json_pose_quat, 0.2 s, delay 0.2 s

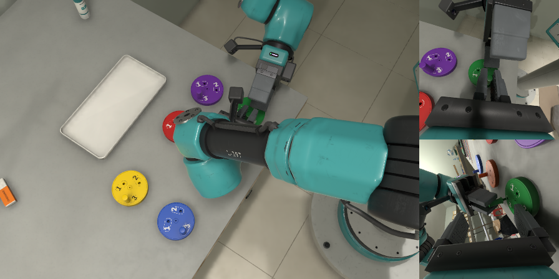R 550 -87 68, 35 88 -32, -12 -29 -95, 89. L 575 -55 54, -38 -77 -51, -90 44 0, 11. Camera 645 306 819, 1 -38 -93, -100 0 -1
{"right": {"position": [0.550, -0.087, 0.068], "rotation": [0.575, -0.796, 0.156, -0.110], "gripper": 0.089}, "left": {"position": [0.575, -0.055, 0.054], "rotation": [0.420, 0.461, -0.737, 0.261], "gripper": 0.011}}

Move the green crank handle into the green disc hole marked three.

{"right": {"position": [0.550, -0.088, 0.061], "rotation": [0.569, -0.800, 0.158, -0.107], "gripper": 0.094}, "left": {"position": [0.575, -0.055, 0.040], "rotation": [0.420, 0.461, -0.737, 0.262], "gripper": 0.000}}
